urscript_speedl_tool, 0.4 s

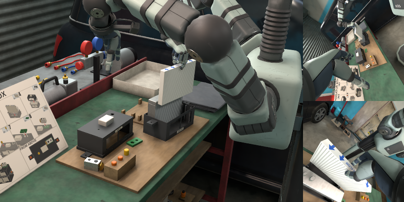R 142 558 1594, 1 100 2, 74 0 -67, 8, tips 13 23 104, 13 51 106, 5 37 53, -9 36 47. L -82 366 1040, 0 100 1, -12 1 -99, 81, tips 13 10 103, 18 -89 104, 3 -89 105, -11 -90 102. Camera 859, 2 41 91, 100 -6 0

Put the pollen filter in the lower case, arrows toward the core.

speedl(in_tool([-0.006, 0.010, 0.116, 0.01, 0.01, -0.17]), a=5) # right
rq_move(255) # right
set_thumb([0.000, 0.000, 0.000]) # right
set_index([0.000, 0.000, 0.000]) # right
set_middle([0.000, 0.000, 0.000]) # right
set_ring([0.000, 0.000, 0.000]) # right
speedl(in_tool([-0.002, 0.002, 0.001, 0.00, 0.00, 0.00]), a=5) # left
rq_move(0) # left
set_thumb([0.000, 0.000, 0.000]) # left
set_index([0.000, 0.000, 0.000]) # left
set_middle([0.000, 0.000, 0.000]) # left
set_ring([0.000, 0.000, 0.000]) # left
